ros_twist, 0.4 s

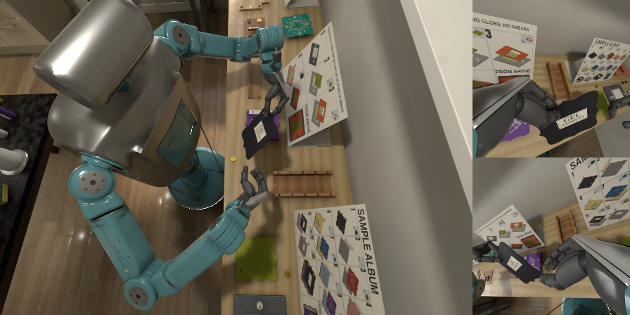R 423 -60 1096, -45 83 -33, 75 15 -64, 19, tips 15 29 125, 21 64 125, 4 64 125. L 419 140 1092, -18 -86 -47, -77 -17 62, 0, tips 16 -40 124, 22 -50 125, 6 -51 125. Base. Camera 472 -216 1718, -16 28 -95, 94 32 -6

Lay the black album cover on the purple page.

right_twist: {linear: {x: 0.051, y: 0.070, z: -0.004}, angular: {x: 0.00, y: 0.00, z: 0.00}}
right_gripper: {position: 0.019}
right_thumb: {thumb_x: 0.000, thumb_y: 0.000, thumb_z: 0.000}
right_index: {index_x: 0.000, index_y: 0.000, index_z: 0.000}
right_middle: {middle_x: 0.000, middle_y: 0.000, middle_z: 0.000}
left_twist: {linear: {x: -0.010, y: 0.005, z: 0.002}, angular: {x: -0.05, y: 0.03, z: 0.01}}
left_gripper: {position: 0.000}
left_thumb: {thumb_x: 0.000, thumb_y: 0.000, thumb_z: 0.000}
left_index: {index_x: 0.000, index_y: 0.000, index_z: 0.000}
left_middle: {middle_x: 0.000, middle_y: 0.000, middle_z: 0.000}
cmd_vel: {linear: {x: 0.000, y: 0.000}, angular: {z: 0.000}}
